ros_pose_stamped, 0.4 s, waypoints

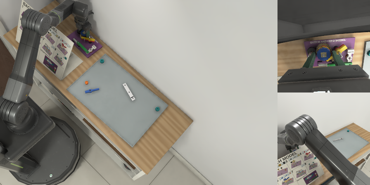R 699 203 918, 0 0 -100, -3 -100 0, 57. Base. Camera 96 -619 2376, 35 18 -92, 67 -73 11
pose: {position: {x: 0.6994, y: 0.2025, z: 0.9179}, orientation: {x: -1.000, y: 0.014, z: 0.001, w: 0.001}}
gripper: {position: 0.0571}
base: {forward: 0.0000, left: 0.0000, turn_left: 0.000}

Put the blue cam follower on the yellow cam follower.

pose: {position: {x: 0.6887, y: 0.1805, z: 0.9627}, orientation: {x: -0.990, y: -0.142, z: 0.001, w: 0.000}}
gripper: {position: 0.0281}
base: {forward: 0.0002, left: 0.0002, turn_left: 0.000}
